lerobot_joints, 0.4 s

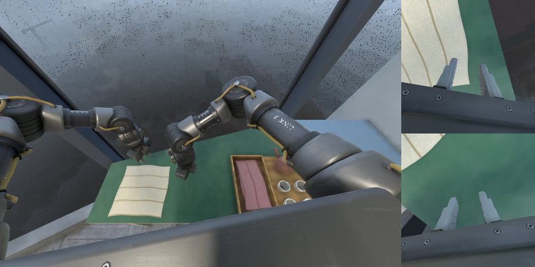R joints 83 -6 -115 101 -67 -12 -43, 374 12 89, 0 0 -100, 86 -51 0, 39. L joints 87 26 -120 98 -59 -6 40, 495 218 90, 0 0 -100, 86 -51 0, 39. Torso joints 823. Base. Camera 124 -11 731, 60 -10 -79, -16 -99 0
{"right_j1.pos": 82.9, "right_j2.pos": -6.1, "right_j3.pos": -115.4, "right_j4.pos": 101.3, "right_j5.pos": -67.1, "right_j6.pos": -11.7, "right_j7.pos": -42.8, "right_grip.pos": 36, "left_j1.pos": 87.4, "left_j2.pos": 26.2, "left_j3.pos": -120.1, "left_j4.pos": 98.0, "left_j5.pos": -59.1, "left_j6.pos": -6.4, "left_j7.pos": 40.1, "left_grip.pos": 36, "t1.pos": 822.7, "forward.pos": 0.0, "left.pos": 0.0, "turn_left.pos": 0.0}

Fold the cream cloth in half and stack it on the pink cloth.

{"right_j1.pos": 82.9, "right_j2.pos": -6.1, "right_j3.pos": -115.4, "right_j4.pos": 101.4, "right_j5.pos": -67.1, "right_j6.pos": -11.8, "right_j7.pos": -42.8, "right_grip.pos": 36, "left_j1.pos": 87.4, "left_j2.pos": 26.0, "left_j3.pos": -120.1, "left_j4.pos": 97.9, "left_j5.pos": -59.2, "left_j6.pos": -6.5, "left_j7.pos": 40.1, "left_grip.pos": 36, "t1.pos": 822.7, "forward.pos": 0.0, "left.pos": 0.0, "turn_left.pos": 11.3}
